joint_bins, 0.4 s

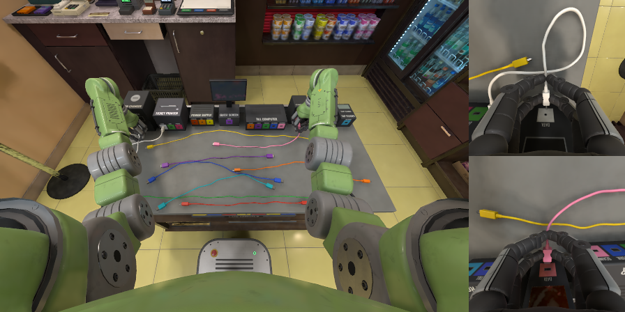R joints 12 38 35 29 136 126 35, 653 -318 44, 1 0 -100, 2 100 0, 0, tips 18 -3 146, 18 6 147, -18 13 146, -18 -12 146. L joints 26 35 39 27 136 125 21, 602 450 42, 1 0 -100, -1 100 0, 0, tips 18 6 147, 18 -9 147, -18 -11 146, -18 10 145. Torso joints 647. Base. Head 0 58. Camera 105 0 667, 53 0 -85, 0 -100 0

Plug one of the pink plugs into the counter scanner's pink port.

127 132 124 126 128 125 127 0 128 128 128 128 128 128 128 128 128 128 128 128 128 129 126 128 129 127 129 0 128 128 128 128 128 128 128 128 128 128 128 128 128 128 128 128 128 128
